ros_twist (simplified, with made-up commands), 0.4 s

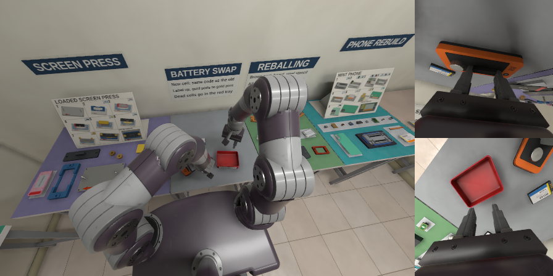R 385 -223 112, 1 0 -100, 54 84 1, 38. L 364 -1 39, 51 26 -82, -46 89 0, 48. Base. Camera 13 -17 733, 57 -12 -81, -21 -98 0

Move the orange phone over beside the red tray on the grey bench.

right_twist: {linear: {x: -0.001, y: -0.002, z: 0.001}, angular: {x: 0.02, y: 0.00, z: -2.09}}
right_gripper: {position: 0.038}
left_twist: {linear: {x: 0.000, y: 0.001, z: -0.013}, angular: {x: 0.00, y: -0.01, z: -0.01}}
left_gripper: {position: 0.063}
cmd_vel: {linear: {x: 0.000, y: 0.000}, angular: {z: 0.000}}
